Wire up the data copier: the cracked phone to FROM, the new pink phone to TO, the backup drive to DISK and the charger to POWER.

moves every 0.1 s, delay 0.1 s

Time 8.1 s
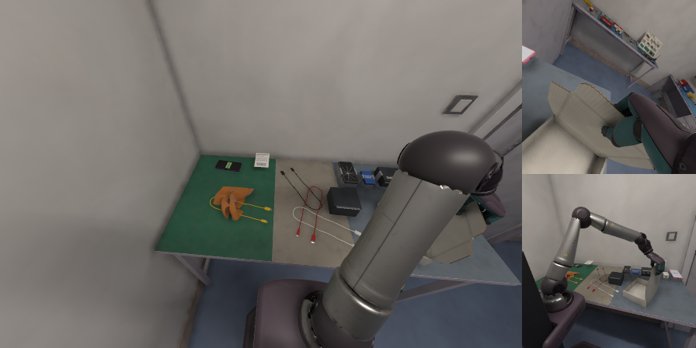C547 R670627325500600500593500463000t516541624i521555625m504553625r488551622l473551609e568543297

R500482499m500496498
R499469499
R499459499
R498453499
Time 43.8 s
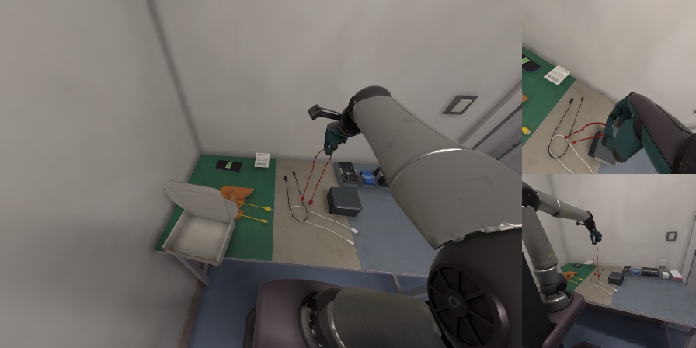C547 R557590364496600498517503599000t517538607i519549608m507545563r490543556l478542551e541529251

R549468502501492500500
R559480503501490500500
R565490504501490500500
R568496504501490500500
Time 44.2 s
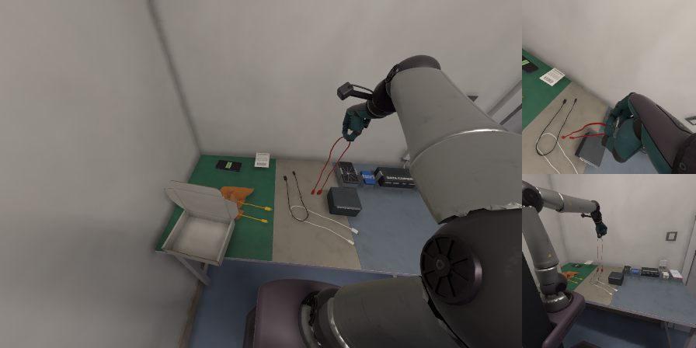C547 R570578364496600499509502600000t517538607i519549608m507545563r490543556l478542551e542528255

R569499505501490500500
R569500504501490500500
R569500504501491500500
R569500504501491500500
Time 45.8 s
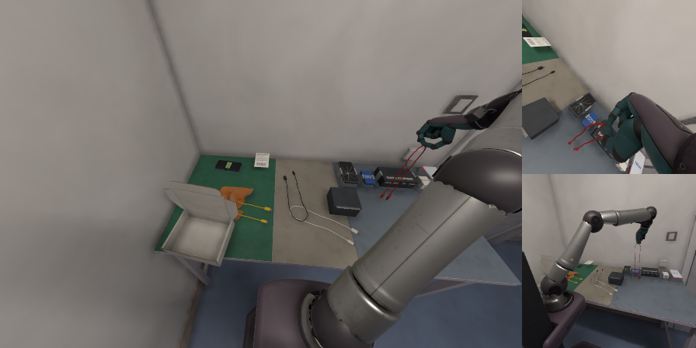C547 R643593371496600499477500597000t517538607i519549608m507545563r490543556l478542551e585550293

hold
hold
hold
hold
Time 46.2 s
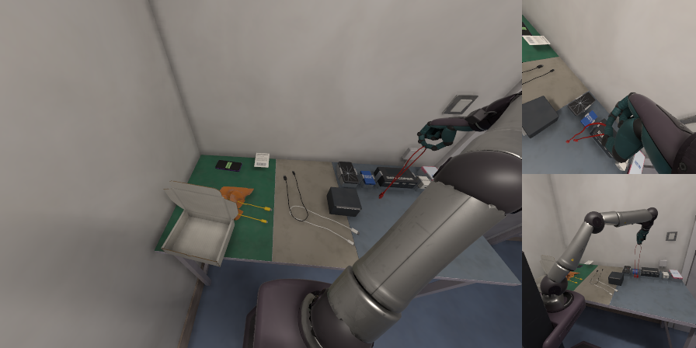C547 R644594371496600499477500597000t517538607i519549608m507545563r490543556l478542551e585550293

R497498499
hold
hold
hold
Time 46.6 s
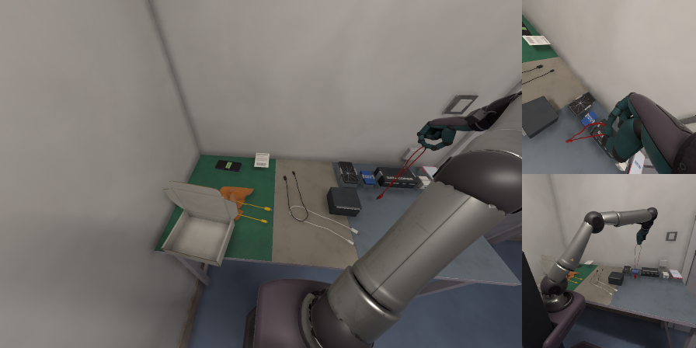C547 R643593371496600499477500597000t517538607i519549608m507545563r490543556l478542551e585550293

hold
hold
hold
hold
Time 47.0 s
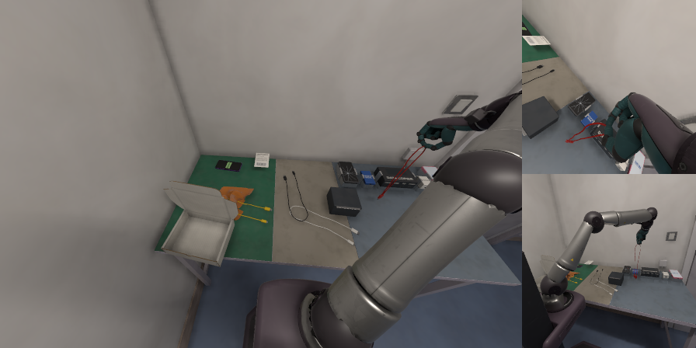C547 R643593371496600499477500597000t517538607i519549608m507545563r490543556l478542551e585549293

hold
hold
hold
hold
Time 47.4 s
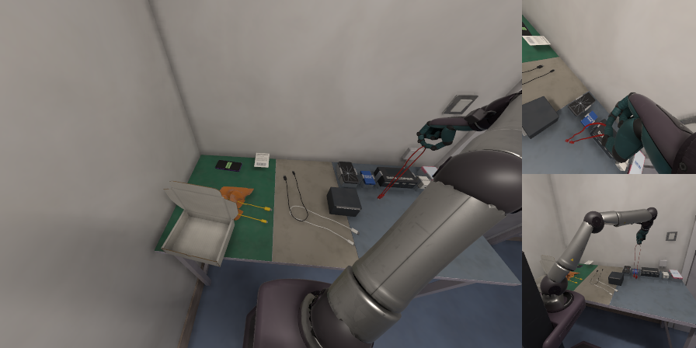C547 R643593371496600499477500597000t517538607i519549608m507545563r490543556l478542551e585549293

hold
hold
hold
hold
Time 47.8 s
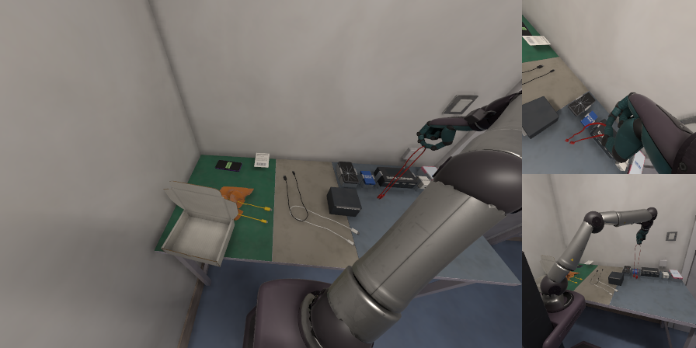C547 R643593371496600499477500597000t517538607i519549608m507545563r490543556l478542551e585549293

hold
hold
hold
R499510496
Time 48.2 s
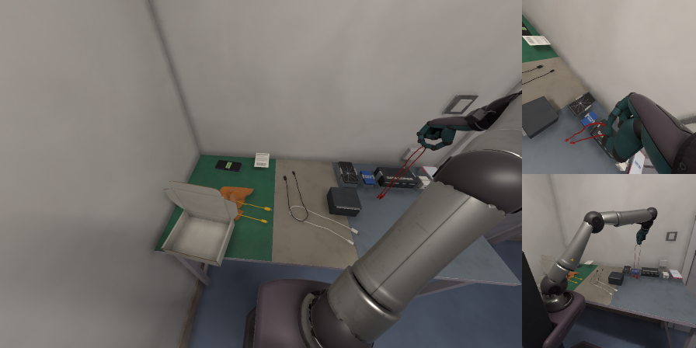C547 R643593371496600499477500597000t517538607i519549608m507545563r490543556l478542551e585549293

R499521494
R497529490
R495530487
R492528483
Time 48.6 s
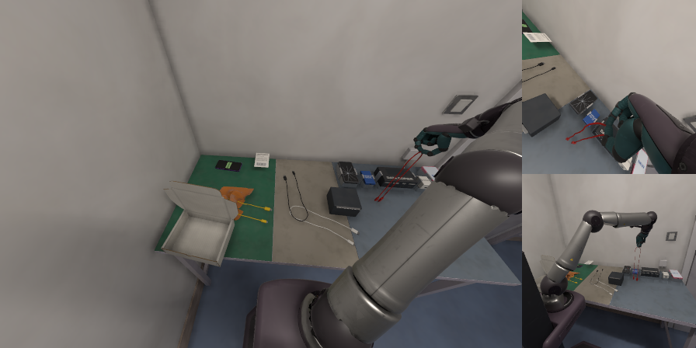C547 R643600369496600499477500597000t517538607i519549608m507545563r490543556l478542551e584549292

R492527480
R498529474
R505533468
R513538462500499500500
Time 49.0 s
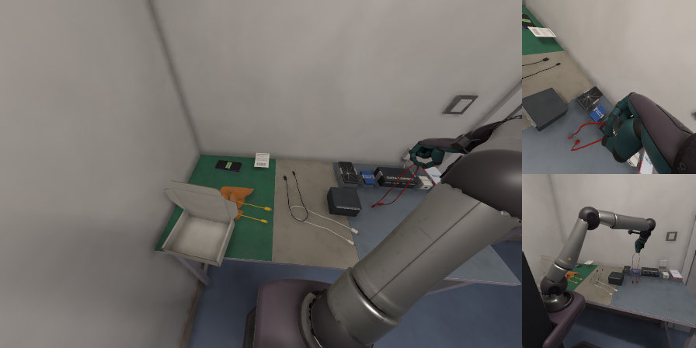C547 R642609363496600499477500597000t517538607i519549608m507545563r490543556l478542551e582545288

R517541458
R520543456
R520544455
R520544454500499500500
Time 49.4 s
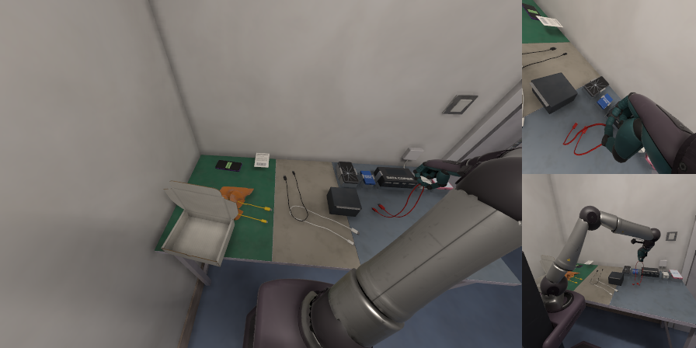C547 R647623350496600499477500597000t517538607i519549608m507545563r490543556l478542551e585545284

R520545454
R520544454
R520544454
R520544454500499500500
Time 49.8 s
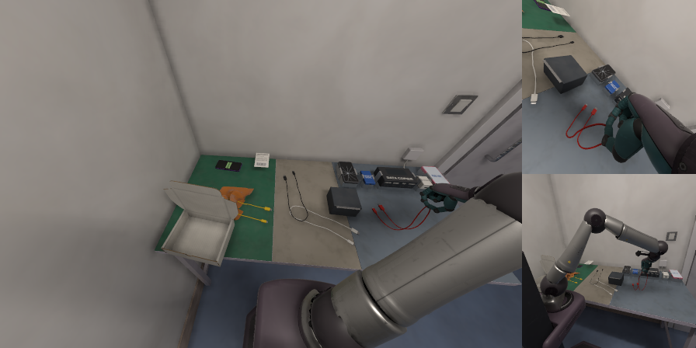C547 R654637336496600499476500597000t517538607i519549608m507545563r490543556l478542551e591548281

R520544454
R520544454
R520545454500499499500
R520545454
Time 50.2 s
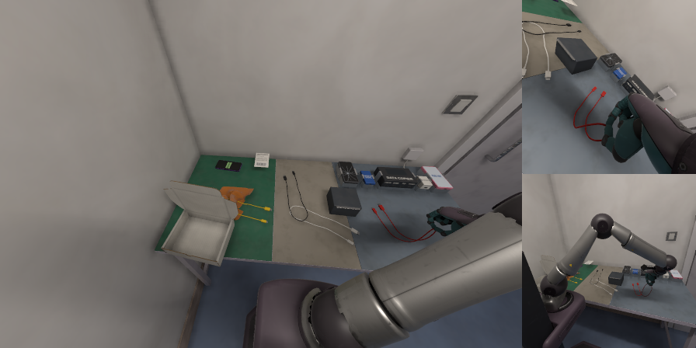C547 R661652321496600499475500597000t517538607i519549608m507545563r490543556l478542551e600554277

R520544454
R519543456
R518541458
R515537464500499500500
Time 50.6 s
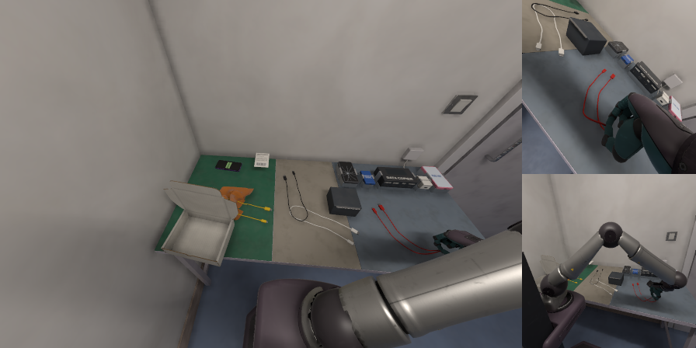C547 R667666307497600499474500597000t517538607i519549608m507545563r490543556l478542551e609562272

R512532470
R510527476
R508523480
R505516486
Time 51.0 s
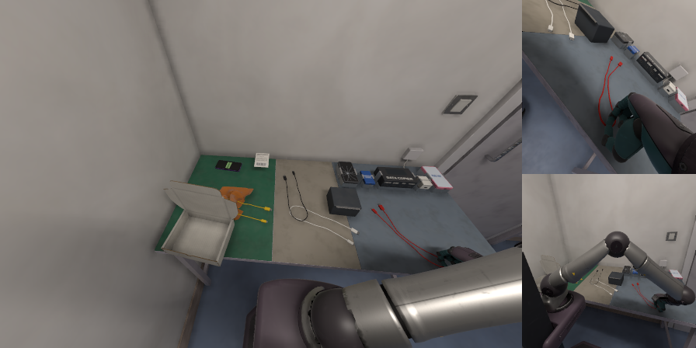C547 R672677298496600499474500596000t517538607i519549608m507545563r490543556l478542551e615570267

hold
hold
hold
hold
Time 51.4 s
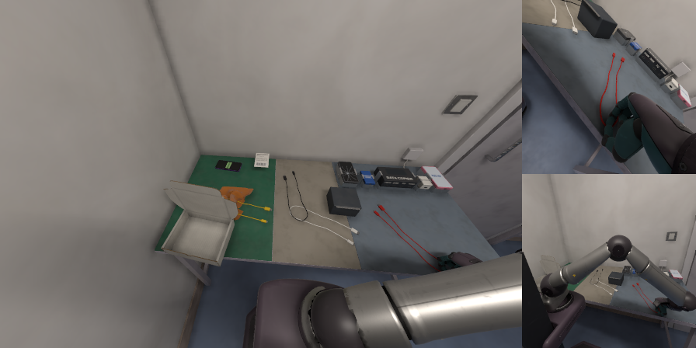C547 R673680295497600499473500596000t517538607i519549608m507545563r490543556l478542551e617574266

Rt504523483i505480482m500500501
Rt502512491i502492491m500500502r500498503l500500502
Rt500498499i499508498m500500506r500498507l501497505
Rt500493501i498513500m500499506r500498505l501498505
Rt500491502i498513501m500500506r500499503l500499503
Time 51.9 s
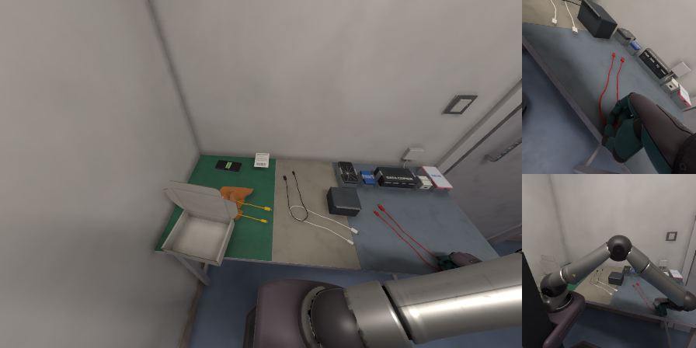C547 R673680295497600499474500596000t517538605i519553606m507545567r490541561l479540555e617574266

Rt500494501i499508502r500500502l500500502
Ri500502500r500500502l500500502
Rm499499504r500500502
Ri500499500r500500502l500500502
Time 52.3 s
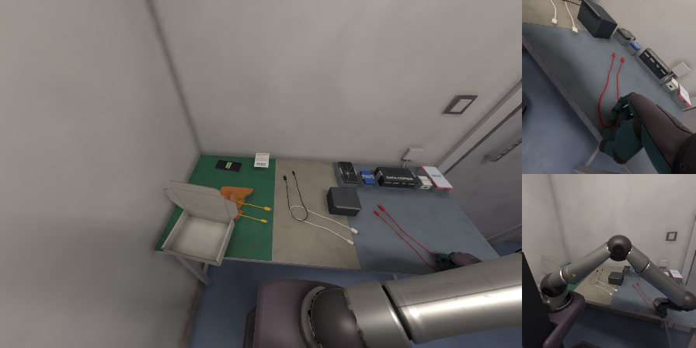C547 R673680295497600499474500596008t517531607i518563608m507545571r490540563l478539558e617573266

R499498500r500500502
R499497500r500500502
R499496500
R499490500e497495504
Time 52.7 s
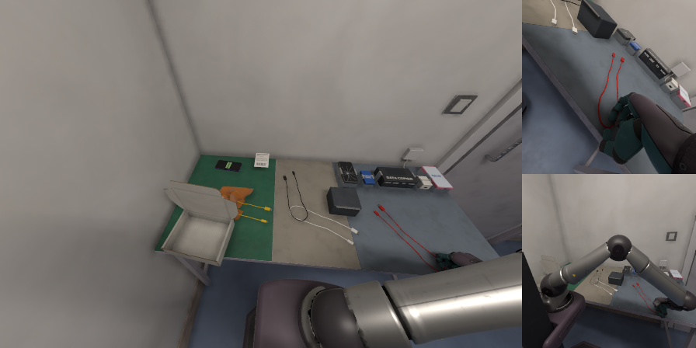C547 R673680295497600499474500596007t517531607i518563608m506543574r490540566l478539559e617573266

R499479500
R495472507501506499500t500497500i499503500
R488469519501517499500
R479475535501527498500
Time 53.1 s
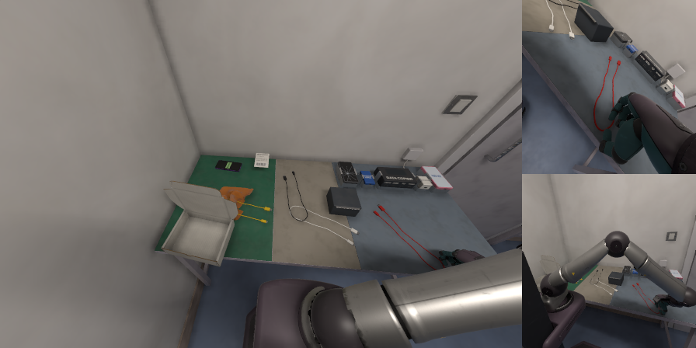C547 R672674296497600500477500597009t517529607i518564608m506544574r490540566l478539559e615570267

R471484549501534498500i500501500
R465492558500538498500
R463497562500540498500
R462498562499541498500
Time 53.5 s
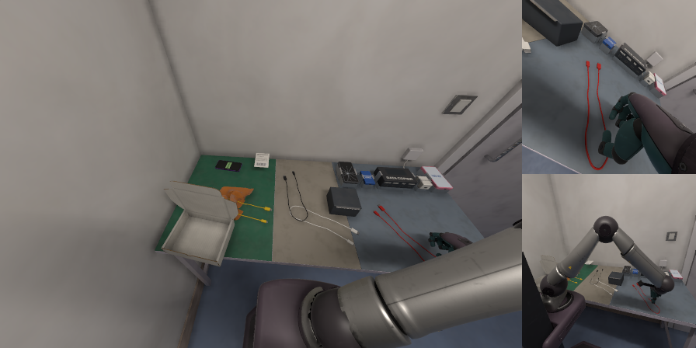C547 R664669312499600501513499599012t517528607i517566608m506544574r490540566l478539559e605557271

R461499562499541497500e462477527
R464499556499537497500
R469500547499531498500
R473501538498526499500e495496501
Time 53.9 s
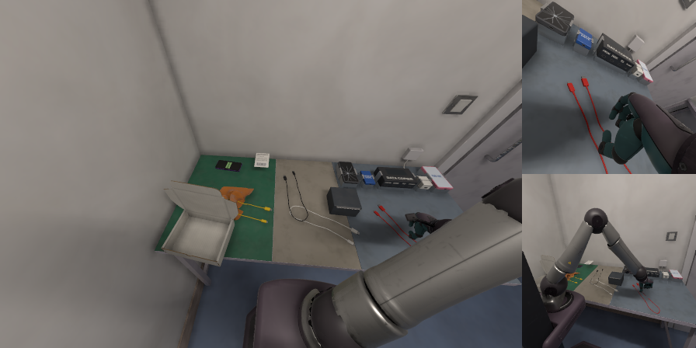C547 R653668332502600501554498584012t517528607i517566608m506544574r490540566l478539559e593549279

R477500534498523499500e505501494
R477501538499526498500e507506502
R475504545499531497500e502511522
R477511541500529497500
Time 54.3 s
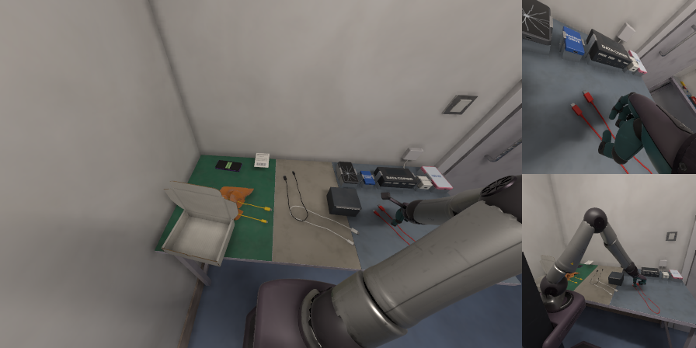C547 R645669344503600498576499565012t517528607i517566608m506544574r490540566l478539559e592548280

R483520529500522498500
R491520514500513499500
hold
hold
